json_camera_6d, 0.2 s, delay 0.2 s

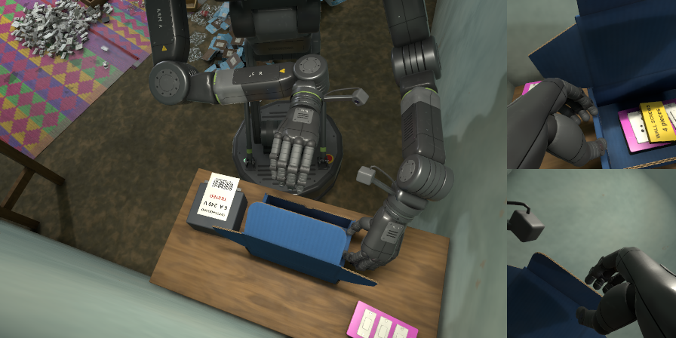R 85 23 643, -14 96 23, -21 19 -96, 34, tips 15 23 124, 21 71 126, 4 71 125, -13 72 121, -28 73 109. L 211 161 746, -29 28 92, 21 -91 35, 34, tips 15 -22 124, 21 -71 125, 4 -71 125, -12 -71 122, -28 -73 109. Base. Camera 865, -13 -41 -90
{"right": {"position": [0.085, 0.023, 0.643], "rotation": [0.967, 0.182, -0.178, -0.213, 0.193, -0.958], "gripper": 0.034, "thumb": [0.015, 0.023, 0.124], "index": [0.021, 0.071, 0.126], "middle": [0.004, 0.071, 0.125], "ring": [-0.013, 0.072, 0.121], "little": [-0.028, 0.073, 0.109]}, "left": {"position": [0.211, 0.161, 0.746], "rotation": [-0.935, -0.290, -0.204, 0.209, -0.915, 0.345], "gripper": 0.034, "thumb": [0.015, -0.022, 0.124], "index": [0.021, -0.071, 0.125], "middle": [0.004, -0.071, 0.125], "ring": [-0.012, -0.071, 0.122], "little": [-0.028, -0.073, 0.109]}, "base": [0.000, 0.000, 0.000]}

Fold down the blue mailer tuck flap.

{"right": {"position": [0.031, 0.014, 0.653], "rotation": [0.944, 0.075, -0.322, -0.324, 0.399, -0.858], "gripper": 0.033, "thumb": [0.015, 0.023, 0.124], "index": [0.021, 0.071, 0.126], "middle": [0.005, 0.071, 0.125], "ring": [-0.013, 0.071, 0.121], "little": [-0.028, 0.074, 0.109]}, "left": {"position": [0.212, 0.163, 0.749], "rotation": [-0.935, -0.291, -0.200, 0.210, -0.914, 0.348], "gripper": 0.031, "thumb": [0.012, -0.025, 0.124], "index": [0.021, -0.071, 0.125], "middle": [0.004, -0.071, 0.125], "ring": [-0.012, -0.071, 0.122], "little": [-0.028, -0.073, 0.109]}, "base": [0.000, 0.000, 0.000]}
